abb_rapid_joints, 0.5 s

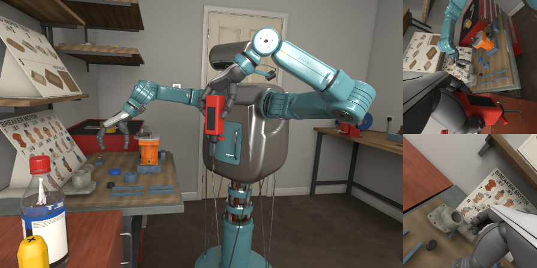R joints 106 21 -97 87 61 -91 96, 599 -121 167, 0 0 -100, 87 -50 0, 64, tips 16 8 124, 21 87 126, 4 86 125. L joints 109 69 -67 111 110 -77 -37, 459 269 324, 35 8 -93, -23 97 0, 36, tips 16 -21 124, 22 -72 126, 5 -72 125. Torso joints 296. Base. Camera 916 751 392, -64 -75 -19, -77 64 3
T_ROB_R: MoveAbsJ [106.1,20.9,-96.5,86.6,61.2,-90.8,95.8], vmax, fine, tool0;
T_ROB_R: g_MoveTo 64.1;
T_ROB_R: Set_thumb [15.7,7.6,124.4];
T_ROB_R: Set_index [20.9,86.9,125.6];
T_ROB_R: Set_middle [4.0,86.4,125.2];
T_ROB_L: MoveAbsJ [108.7,69.4,-67.3,111.0,109.9,-77.1,-36.8], vmax, fine, tool0;
T_ROB_L: g_MoveTo 36.1;
T_ROB_L: Set_thumb [16.3,-20.9,124.4];
T_ROB_L: Set_index [21.9,-72.0,125.6];
T_ROB_L: Set_middle [5.0,-71.9,125.4];
Set_torso [295.6];
Set_base [0.0,0.0,0.0];

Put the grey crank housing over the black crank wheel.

T_ROB_R: MoveAbsJ [103.9,18.6,-96.8,77.6,59.7,-86.5,90.7], vmax, fine, tool0;
T_ROB_R: g_MoveTo 77.7;
T_ROB_R: Set_thumb [14.7,-1.4,124.4];
T_ROB_R: Set_index [20.9,94.9,125.6];
T_ROB_R: Set_middle [4.0,95.4,125.2];
T_ROB_L: MoveAbsJ [108.8,69.3,-67.2,110.8,109.9,-77.2,-36.8], vmax, fine, tool0;
T_ROB_L: g_MoveTo 21.3;
T_ROB_L: Set_thumb [18.8,-47.8,116.4];
T_ROB_L: Set_index [20.3,-52.9,119.8];
T_ROB_L: Set_middle [5.0,-64.0,122.9];
